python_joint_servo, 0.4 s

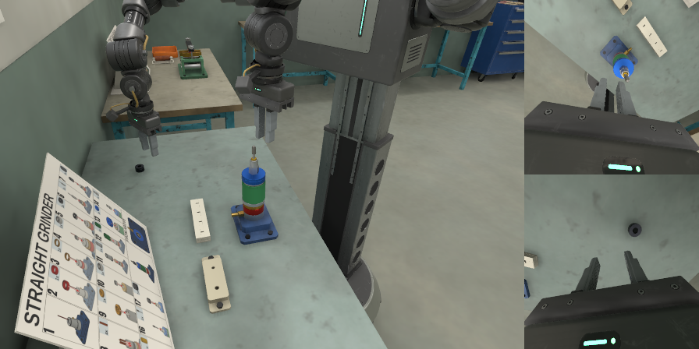R joints 87 51 -122 100 -56 -7 -43, 461 -403 98, -1 1 -100, 0 -100 -1, 45. L joints 107 3 -107 117 -68 8 23, 401 29 282, 1 0 -100, 0 -100 0, 19. Torso joints 858. Base. Camera 879 464 607, -61 -56 -55, -69 73 2
right.servo_j([1.527, 0.893, -2.137, 1.738, -0.982, -0.114, -0.755])
right.gripper.move(0.045)
left.servo_j([1.873, 0.051, -1.863, 2.044, -1.192, 0.141, 0.408])
left.gripper.move(0.019)
torso.move(0.858)
base.move(0.000, 0.000, 0.000)

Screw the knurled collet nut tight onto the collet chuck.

right.servo_j([1.440, 0.885, -2.188, 1.472, -0.846, -0.017, -0.964])
left.servo_j([1.838, 0.352, -1.988, 2.209, -1.168, 0.014, 0.239])
